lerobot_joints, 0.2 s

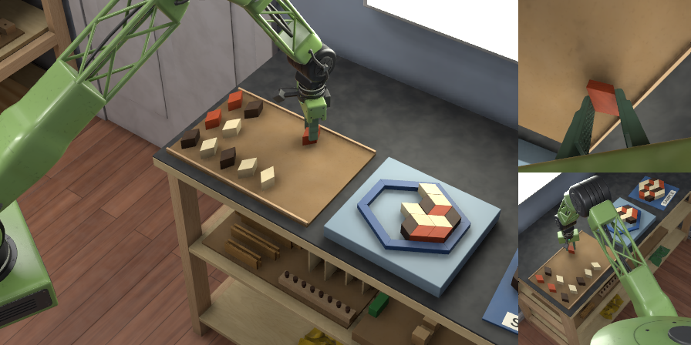R joints -8 54 95 0 32 23, 917 119 33, 0 0 -100, 26 97 0, 31. Torso joints 708. Base. Camera 121 -1264 1485, 30 64 -70, 89 -46 -4
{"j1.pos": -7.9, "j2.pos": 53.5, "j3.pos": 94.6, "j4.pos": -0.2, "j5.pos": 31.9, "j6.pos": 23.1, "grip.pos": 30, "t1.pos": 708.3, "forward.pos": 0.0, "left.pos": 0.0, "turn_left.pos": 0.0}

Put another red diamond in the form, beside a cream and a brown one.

{"j1.pos": -7.3, "j2.pos": 51.6, "j3.pos": 94.2, "j4.pos": -0.2, "j5.pos": 34.2, "j6.pos": 22.7, "grip.pos": 21, "t1.pos": 708.4, "forward.pos": 0.0, "left.pos": 0.2, "turn_left.pos": 0.0}
